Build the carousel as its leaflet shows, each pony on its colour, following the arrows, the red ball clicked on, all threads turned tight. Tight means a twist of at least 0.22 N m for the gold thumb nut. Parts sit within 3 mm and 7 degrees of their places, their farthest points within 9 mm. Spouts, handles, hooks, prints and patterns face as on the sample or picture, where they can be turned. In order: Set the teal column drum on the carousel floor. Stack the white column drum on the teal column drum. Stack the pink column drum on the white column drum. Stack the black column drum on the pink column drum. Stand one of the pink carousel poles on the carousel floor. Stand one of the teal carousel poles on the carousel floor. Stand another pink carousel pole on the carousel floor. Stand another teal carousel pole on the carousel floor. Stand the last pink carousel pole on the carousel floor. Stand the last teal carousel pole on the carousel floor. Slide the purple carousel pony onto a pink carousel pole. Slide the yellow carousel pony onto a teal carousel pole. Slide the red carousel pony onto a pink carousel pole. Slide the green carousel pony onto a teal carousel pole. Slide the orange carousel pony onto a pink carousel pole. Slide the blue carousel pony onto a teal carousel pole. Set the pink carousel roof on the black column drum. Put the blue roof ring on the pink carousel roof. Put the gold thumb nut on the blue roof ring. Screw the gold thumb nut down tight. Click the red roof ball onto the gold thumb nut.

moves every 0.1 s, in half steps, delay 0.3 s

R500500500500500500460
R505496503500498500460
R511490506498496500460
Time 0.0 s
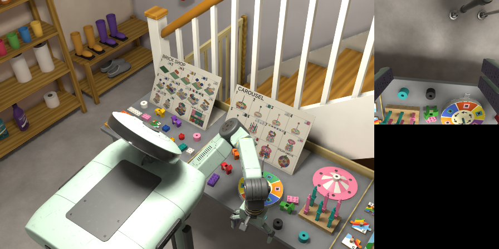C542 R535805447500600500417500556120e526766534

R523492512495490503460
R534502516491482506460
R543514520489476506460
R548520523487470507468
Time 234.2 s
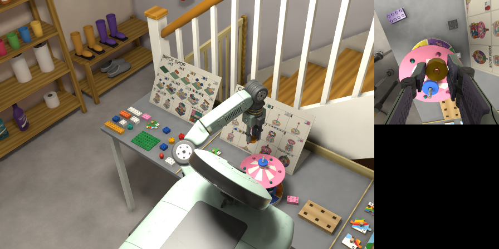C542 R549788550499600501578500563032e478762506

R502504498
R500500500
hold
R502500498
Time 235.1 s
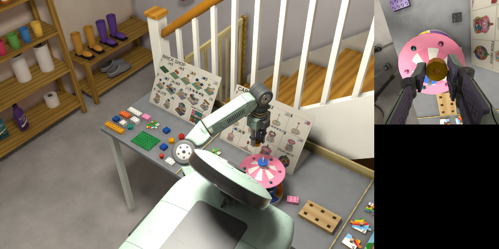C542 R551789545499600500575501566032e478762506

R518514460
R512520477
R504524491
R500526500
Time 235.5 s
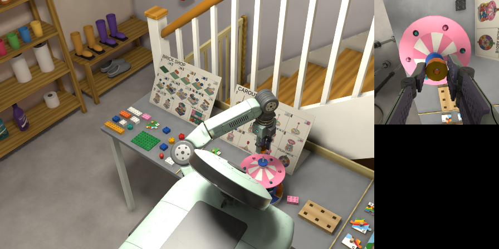C542 R556790535500600501575500566032e477761504

R500524500
R500528500
R500534500
R500530502
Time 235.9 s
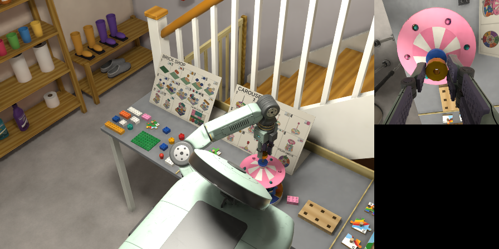C542 R557795534500600500575500566032e476763505

R500520500
R500508500
hold
hold
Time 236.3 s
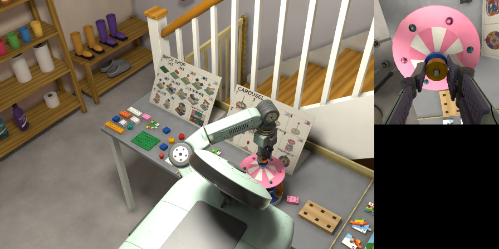C542 R557801534500600500575501566032e475765505

R500502502500546500500e502528518
R500502502500592500500
R500502502500614500500e502534520
R498502500500614498500e496506501
R498502500500616500500e496506501
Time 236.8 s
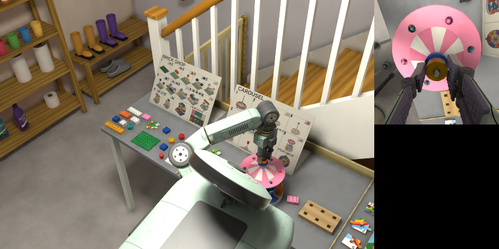C542 R557801534499600500588501548032e476770509

R498502500500616500500e496502499
R498502500500614500500e498508502
R496502501502614500500e496504499
R496502501500616500500e495498495
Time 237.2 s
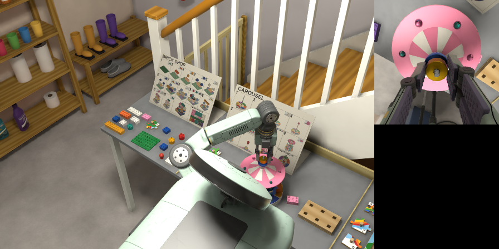C542 R557801534500600500591500460032e476771509

R496502501500616500500e498500498
R495502503500618502500e498504500
R495502503500614502500e498502500
R495502503502616502500e498500498
